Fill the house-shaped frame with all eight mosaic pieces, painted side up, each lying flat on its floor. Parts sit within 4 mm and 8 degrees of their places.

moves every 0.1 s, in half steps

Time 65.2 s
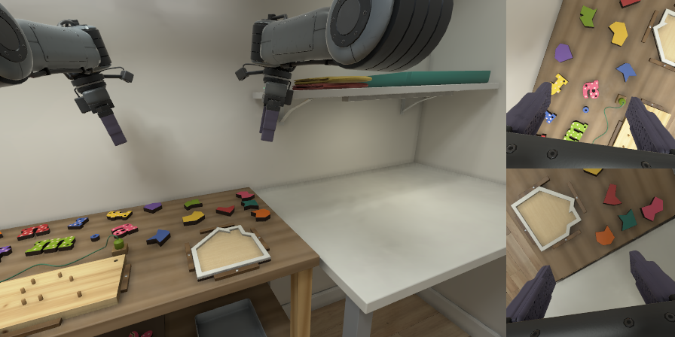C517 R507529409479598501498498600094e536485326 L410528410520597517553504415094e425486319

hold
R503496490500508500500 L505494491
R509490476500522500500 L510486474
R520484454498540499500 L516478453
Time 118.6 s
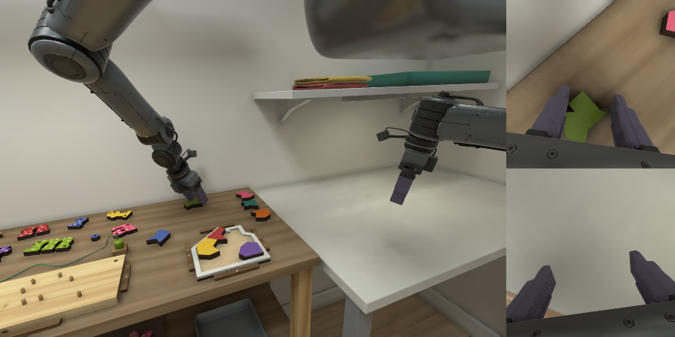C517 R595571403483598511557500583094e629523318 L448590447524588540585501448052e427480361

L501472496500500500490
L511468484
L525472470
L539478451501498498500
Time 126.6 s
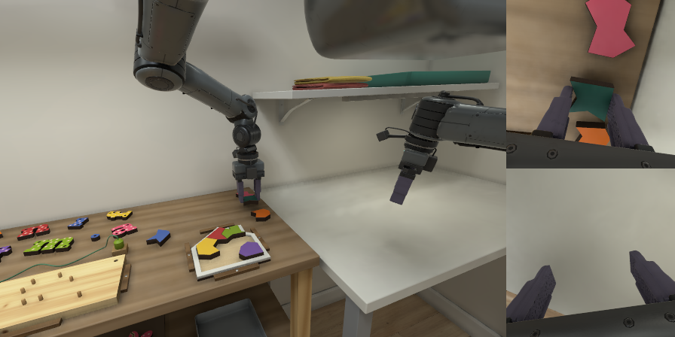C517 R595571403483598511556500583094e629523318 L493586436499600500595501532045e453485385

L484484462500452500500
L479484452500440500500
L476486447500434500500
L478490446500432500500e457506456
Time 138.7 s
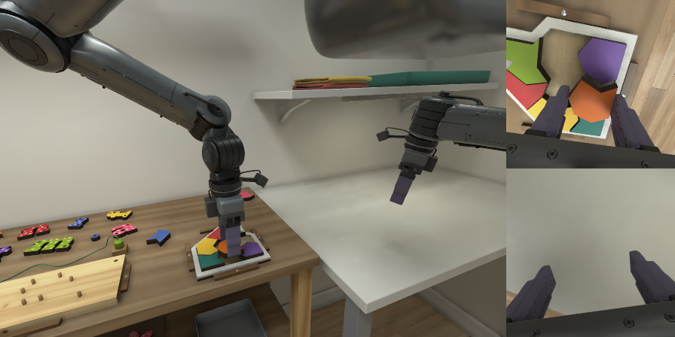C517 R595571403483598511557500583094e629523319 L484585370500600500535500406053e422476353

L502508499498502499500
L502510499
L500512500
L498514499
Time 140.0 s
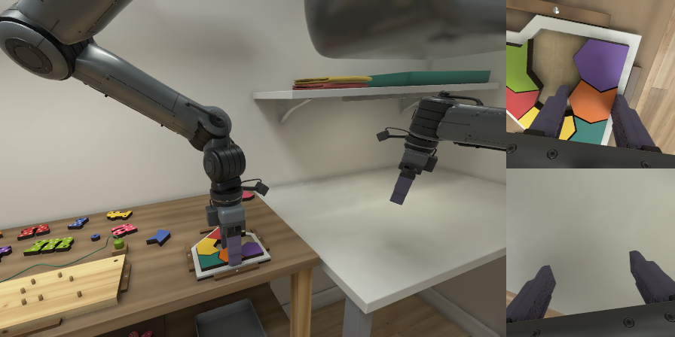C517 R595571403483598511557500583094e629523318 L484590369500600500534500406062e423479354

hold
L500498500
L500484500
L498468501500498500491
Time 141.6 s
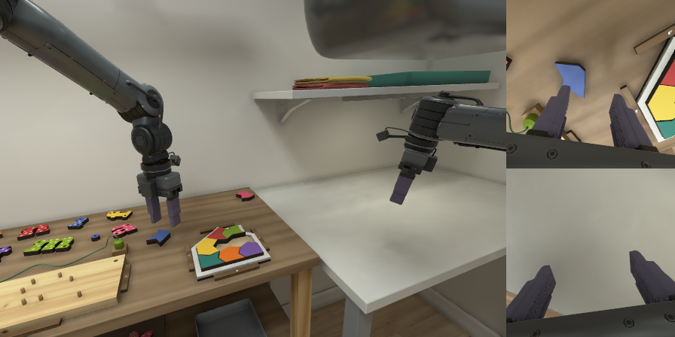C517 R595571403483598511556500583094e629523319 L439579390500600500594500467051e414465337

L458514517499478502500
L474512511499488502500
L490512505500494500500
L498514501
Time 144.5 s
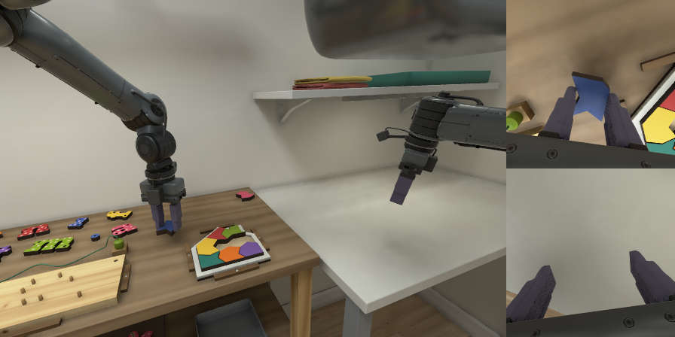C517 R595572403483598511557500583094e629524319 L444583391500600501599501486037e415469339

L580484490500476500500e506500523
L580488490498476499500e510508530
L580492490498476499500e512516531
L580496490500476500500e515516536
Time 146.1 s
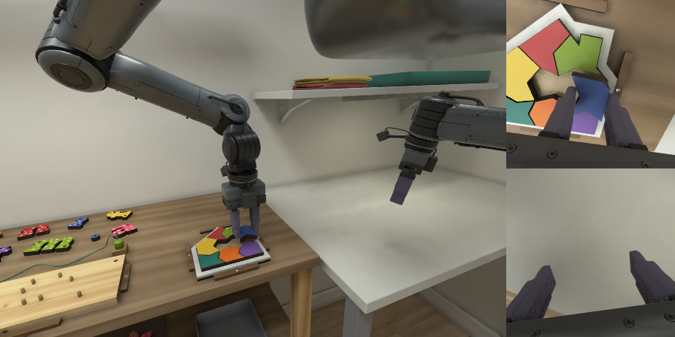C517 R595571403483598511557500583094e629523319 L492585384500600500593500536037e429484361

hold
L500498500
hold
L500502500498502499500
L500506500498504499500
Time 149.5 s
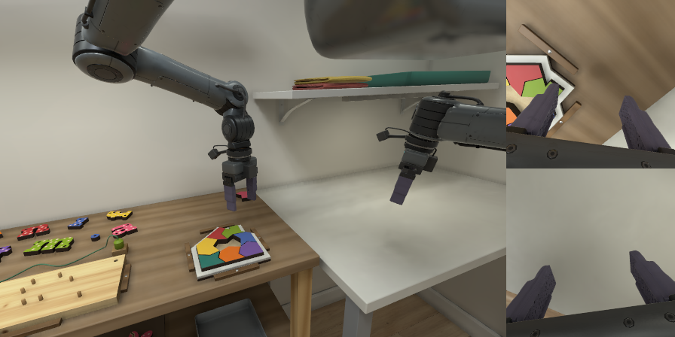C517 R595571403483598511556500583094e629523319 L489578413500600499559501581077e435480371

L492494579502456501500
L490498576502456501500
L493502575500454500500
L493502575500454500500
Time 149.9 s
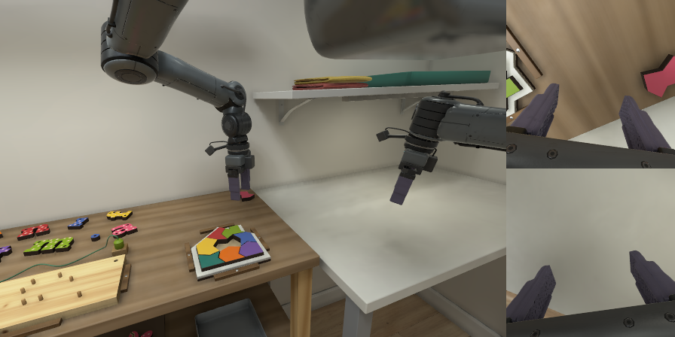C517 R595572403483598511557500583094e629523319 L487577430500600499527501596077e442481378

L493504575502456501500
L493506575501456502500
L495510576499456502500
L496510572502458501500
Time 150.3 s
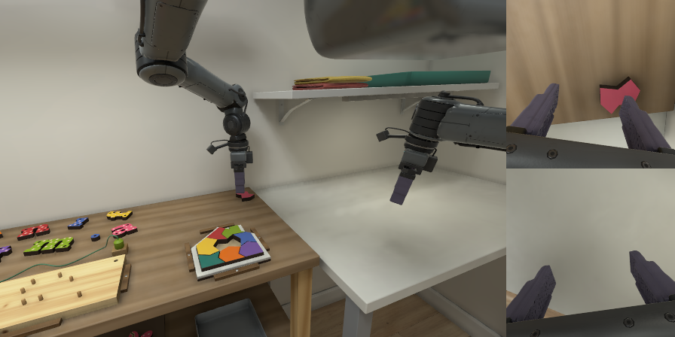C517 R595571403483598511557500583094e629523319 L486579447500600499493501600077e454482387

L494510563502464501500
L495510544500472500500
L497508530502482501500
L499510516502490501500
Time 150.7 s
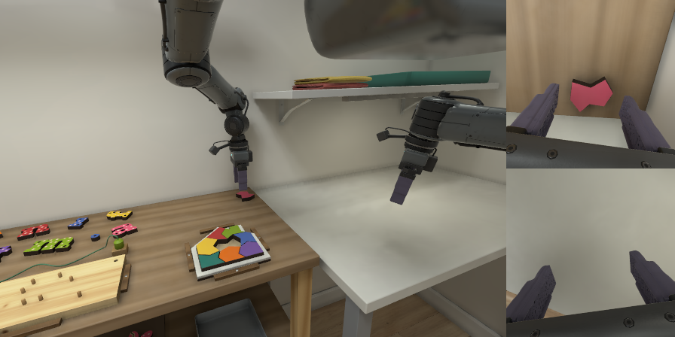C517 R595571403483598511556500583094e629523319 L485581456500600500475500597077e465483392

L498514506
L499512502
L500506500
hold
hold
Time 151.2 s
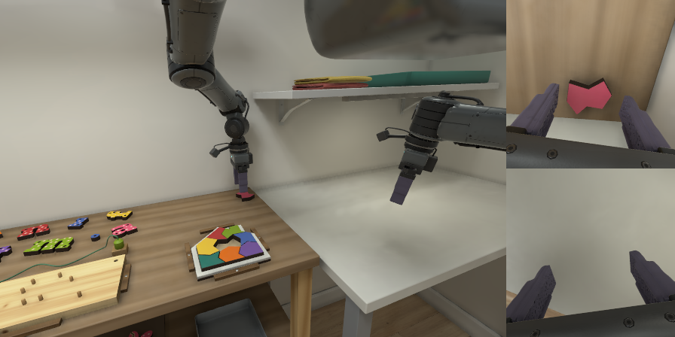C517 R595571403483598511556500583094e629523319 L485583457500600500474500596077e467484393

L498514499499500502500
L498526499
L502530501
L499528502
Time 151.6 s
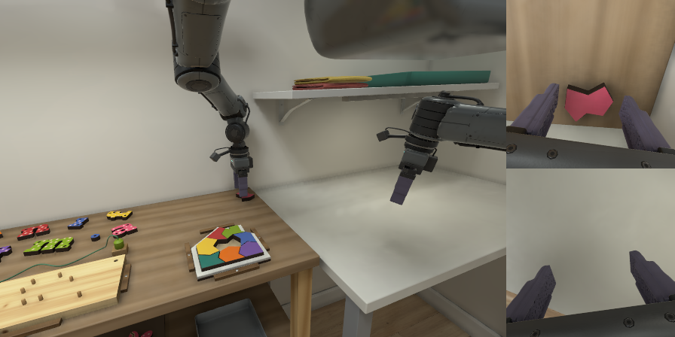C517 R595571403483598511557500583094e629524319 L485588457499600500474500596077e471486393

L500520500
L500512500
hold
hold
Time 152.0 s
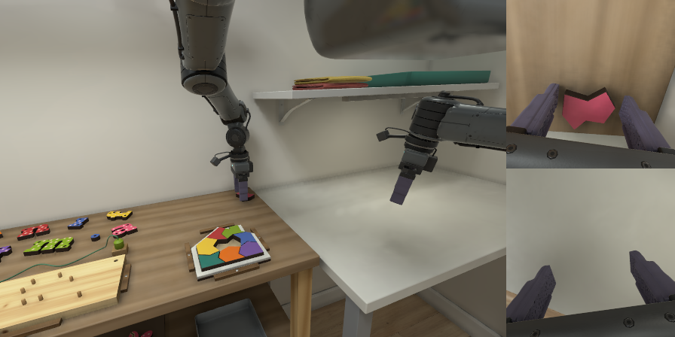C517 R595571403483598511556500583094e629523319 L485591457499600500474500597077e474488393

L500500500500500500460
L498500499500500500460
L500500500500500500460
hold
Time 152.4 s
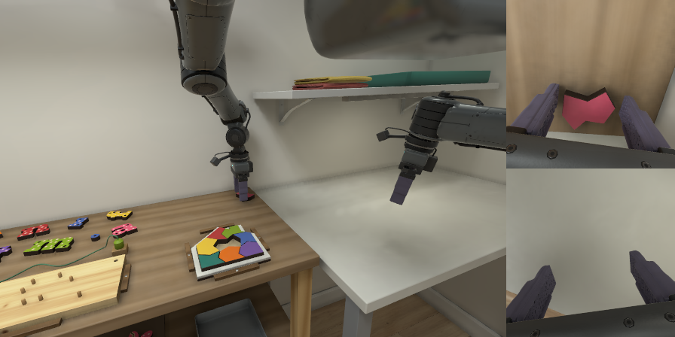C517 R595571403483598511556500583094e629524319 L485591457499600500474500597071e474488393

hold
L500500500500500500460
L498500499500500500490
L498500499500500500490
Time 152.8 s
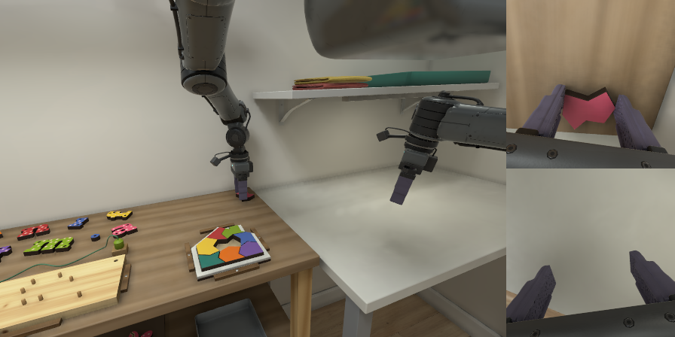C517 R595571403483598511556500583094e629524319 L485591457499600500474500597063e474488393

L500500500500500500490
hold
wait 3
L500486500
L499472496500498500500
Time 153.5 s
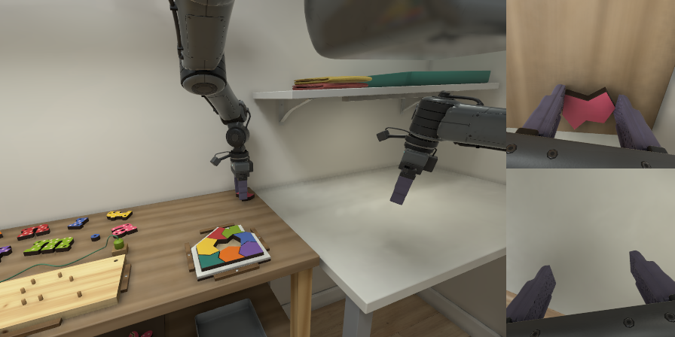C517 R595571403483598511556500583094e629524319 L485590457499600500474500597063e472487393

L498470479500490500500
L496476455500478500500e427494472
L496482428498466499500
L495482409500458500500
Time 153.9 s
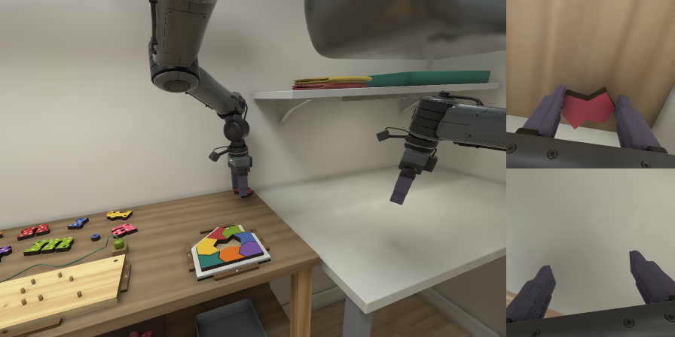C517 R595571403483598511557500583094e629523319 L484584447499600500459500591063e457486387

L493484402500454500500e415508436
L496486401501452498500e426488447
L498490401499452498500e435482450
L498494401498452499500e445480453
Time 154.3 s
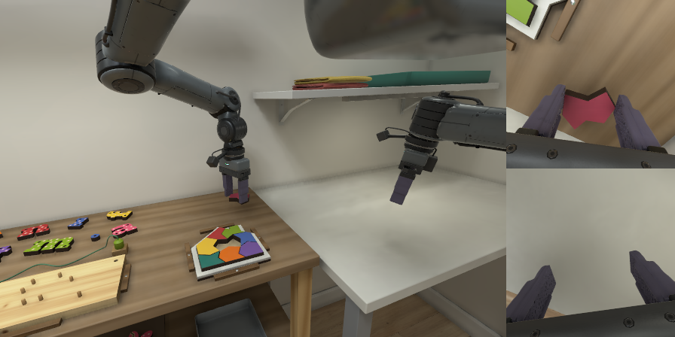C517 R595571403483598511556500583094e629523319 L483580426499600500429499570063e439485373

L498498401498452499500e452490451
L499498402498452499500e456502443
L499500402500452500500e462508439
L499502404500452500500
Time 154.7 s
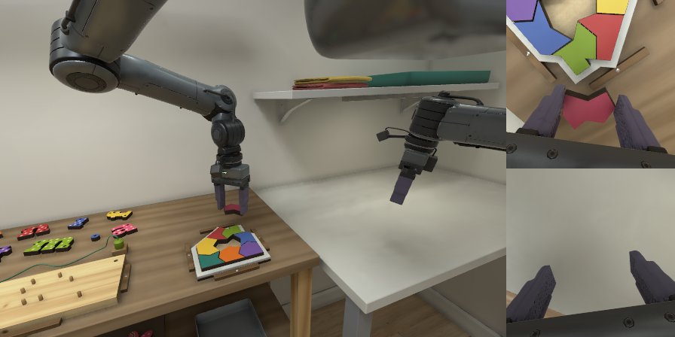C517 R595571403483598511556500583094e629523319 L482580404499600500408499539063e429485361

L496504405498452499500
L496504407498454499500
L499506418500460500500
L499506431500466500500
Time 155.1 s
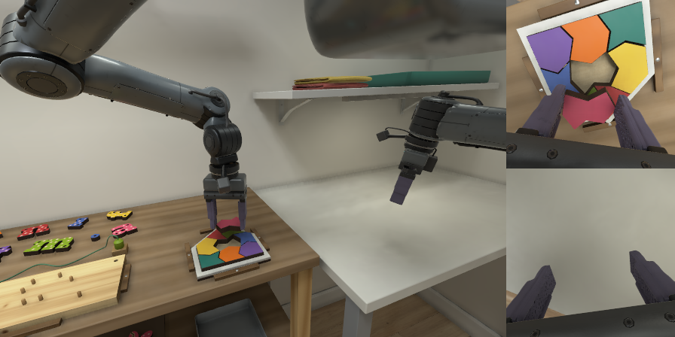C517 R595572403483598511557501583094e629523319 L481581383499600500400499506063e423487347

L499506452500476500500
L500506473500486500500
L499510489500492500500
L499512498
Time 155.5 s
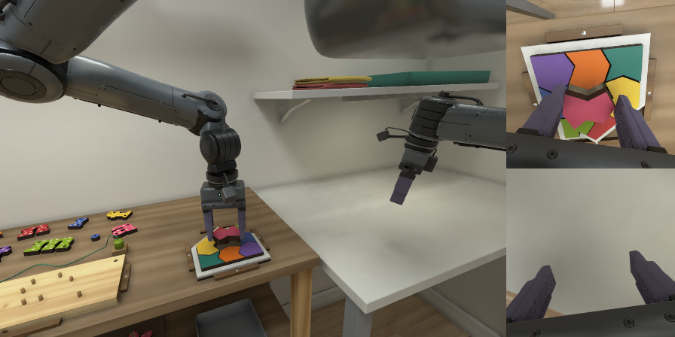C517 R595571403483598511557500583094e629523319 L481583376499600500400499492063e422487342

L500508500
hold
hold
hold
L499506502
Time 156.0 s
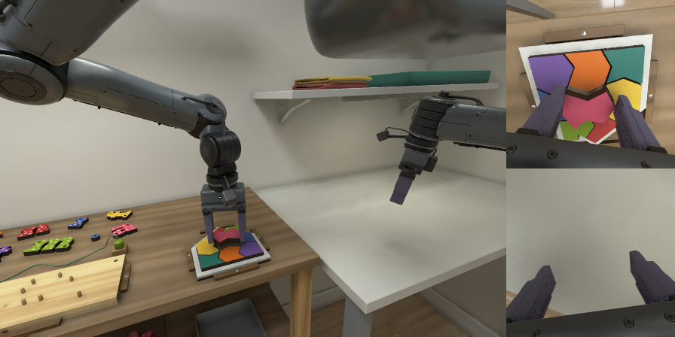C517 R595571403483598511556500583094e629523319 L481584376499600500400499492063e422488342

L499512502501500498500
L500512500
L500512500
L500512500
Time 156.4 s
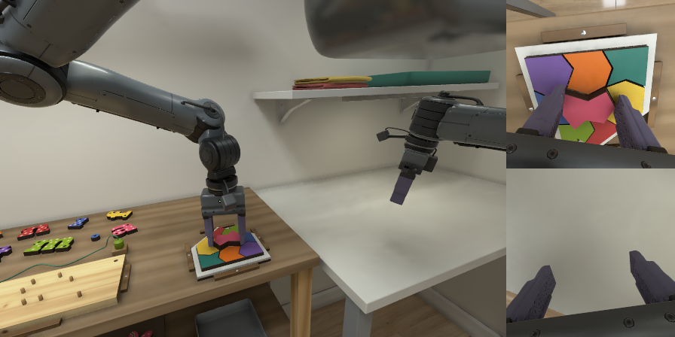C517 R595572403483598511556500583094e629523319 L481586376500600500400500492063e422489341

L500510500
L500508500
Le500498506
Re499500498 L500502500
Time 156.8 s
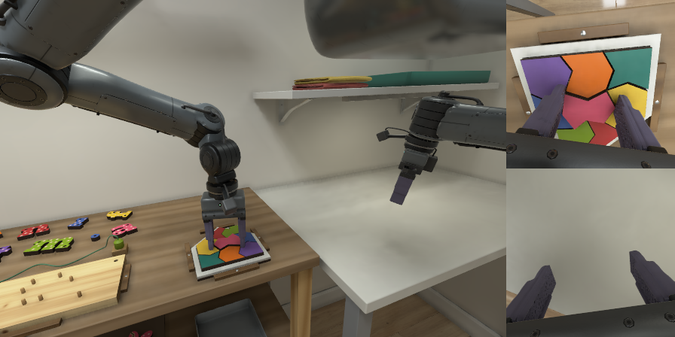C517 R595572403483598511557500583094e629524319 L481588376500600500400500492063e422489341

hold
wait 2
L500500500500500500510
L500500500500500500506
hold
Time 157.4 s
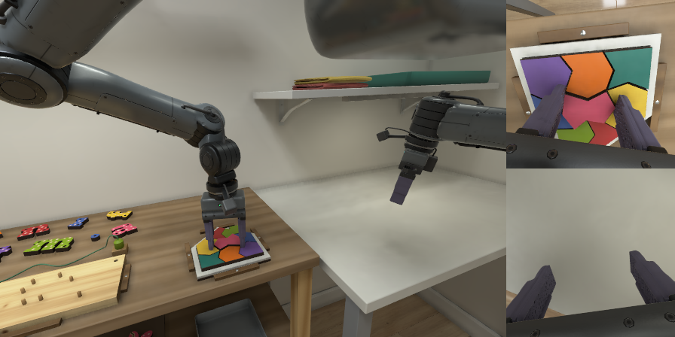C517 R595571403483598511557500583094e628523318 L481588376500600500400500492063e422489341

hold
hold
hold
hold
hold
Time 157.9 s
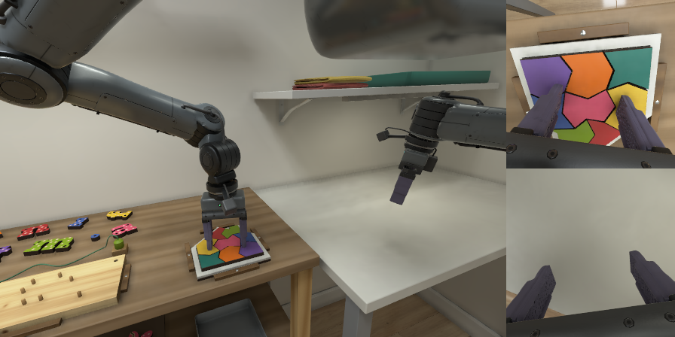C517 R595571403483598511557500583094e628523318 L481588376500600500400500492069e422489341

L500484500
L501466498500500500525
L501460496
L503456488
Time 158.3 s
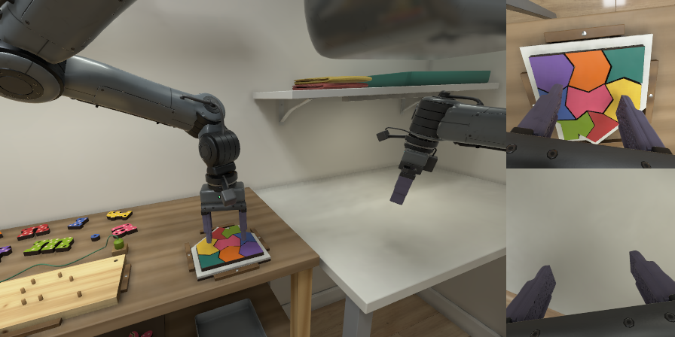C517 R595571403483598511556500583094e628523318 L481582376500600500400500492074e421487341

L508440481e489466509
L511426478e485446523
L508428479e487438530
L506440481e490442526
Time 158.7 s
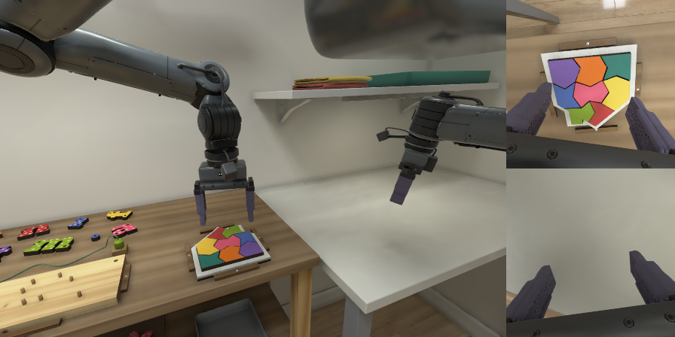C517 R595572403483598511557500582094e628523318 L483567371500600500400500492094e418476345

L504458487e494456519
L503476490e499472512
L503490497
L501498498
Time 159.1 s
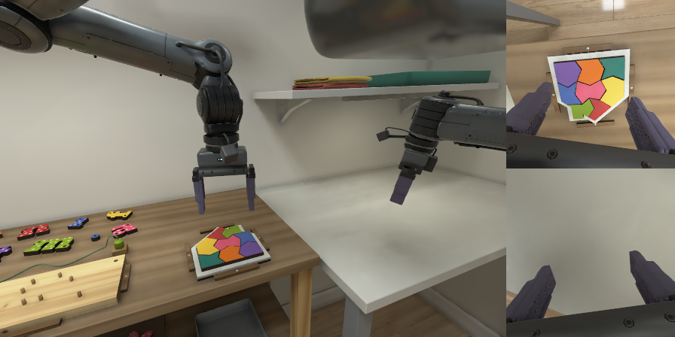C517 R595571403483598511556500583094e628523318 L484561369500600500400500492094e418470348

L500500500
hold
hold
hold
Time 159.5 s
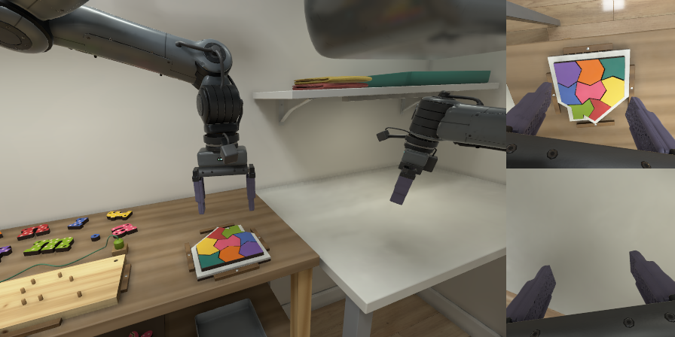C517 R595571403483598511557500582094e628523318 L484561369500600500400500492094e418470348

hold
hold
hold
hold
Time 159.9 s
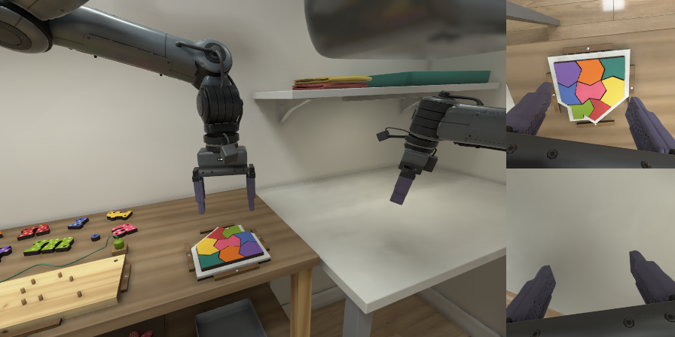C517 R595571403483598511557500583094e628523318 L484561369500600500400500492094e418470348

done
